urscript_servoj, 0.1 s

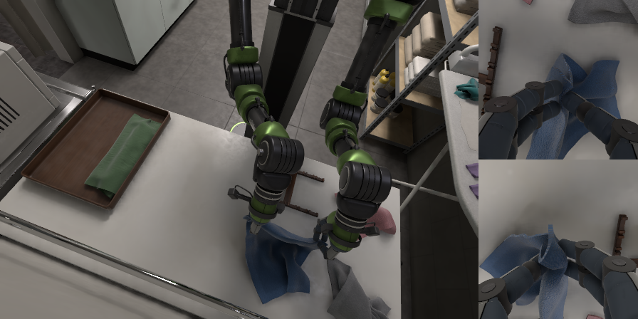R joints -29 39 76 -16 -78 -158, 670 73 1006, 0 0 -100, -100 -9 0, 3, tips 0 -12 146, 12 7 147, -12 9 147. L joints 2 27 96 -7 -83 -171, 666 256 1006, 1 0 -100, 97 23 1, 0, tips 0 12 146, 12 -4 147, -12 -4 147. Torso joints 649. Base. Camera 862 32 1628, -48 -8 -87, -32 94 9
servoj([-0.5078, 0.6757, 1.3281, -0.2736, -1.3559, -2.7530]) # right
rq_move(248) # right
set_thumb([0.000, -0.012, 0.146]) # right
set_index([0.012, 0.007, 0.147]) # right
set_middle([-0.012, 0.009, 0.147]) # right
servoj([0.0342, 0.4749, 1.6766, -0.1305, -1.4549, -2.9767]) # left
rq_move(255) # left
set_thumb([0.000, 0.012, 0.146]) # left
set_index([0.012, -0.004, 0.147]) # left
set_middle([-0.012, -0.004, 0.147]) # left
set_torso([0.649])
set_base([0.000, 0.000, 0.0000])

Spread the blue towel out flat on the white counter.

servoj([-0.5058, 0.6913, 1.3522, -0.2779, -1.3968, -2.7545]) # right
rq_move(255) # right
set_thumb([0.000, 0.004, 0.139]) # right
set_index([0.012, -0.006, 0.141]) # right
set_middle([-0.012, -0.003, 0.142]) # right
servoj([0.0299, 0.4991, 1.6916, -0.1328, -1.4945, -2.9785]) # left
set_thumb([0.000, -0.001, 0.140]) # left
set_index([0.012, 0.007, 0.142]) # left
set_middle([-0.012, 0.005, 0.143]) # left
set_base([0.000, 0.000, 0.0002])
